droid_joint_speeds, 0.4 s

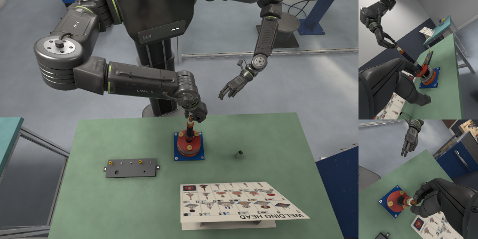R joints 105 23 -114 102 101 -53 -2, 454 -15 342, -8 -34 -94, 22 91 -35, 14, tips 13 26 104, 20 52 105, 5 52 106, -8 34 55, -18 33 50. L joints 15 78 -56 111 142 -32 -103, 343 227 201, 10 -37 -93, -24 89 -38, 59, tips 13 -4 104, 20 -75 105, 5 -75 105, -8 -34 56, -18 -33 50. Torso joints 856. Base. Camera 741 -161 936, -44 15 -89, 37 93 -2

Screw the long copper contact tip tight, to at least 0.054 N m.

[-0.23, -0.16, 0.27, -0.32, 0.35, -0.68, -2.33, 0.83, 0.000, 0.000, 0.000, 0.000, 0.000, 0.000, 0.000, 0.000, 0.000, 0.000, 0.000, 0.000, 0.000, 0.000, 0.000, 0.00, 0.00, 0.00, 0.00, 0.00, 0.00, -0.01, 0.28, 0.000, 0.000, 0.000, 0.000, 0.000, 0.000, 0.000, 0.000, 0.000, 0.000, 0.000, 0.000, 0.000, 0.000, 0.000, 0.001, 0.000, 0.000, 0.000]
